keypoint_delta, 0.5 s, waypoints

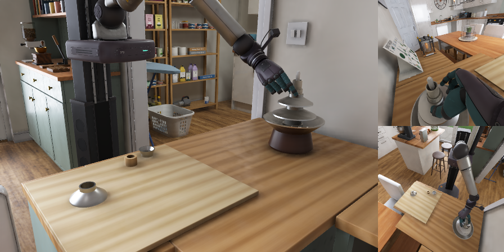R 335 196 979, 68 73 -7, -8 -2 -100, 36, tips 15 11 125, 15 82 126, 6 43 74, -10 40 65, -21 39 60. Camera 393, 0 31 95, 100 0 0

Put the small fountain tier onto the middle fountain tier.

R346506440489511447457512464t500502500i500498500m500500500r500500501l500500500
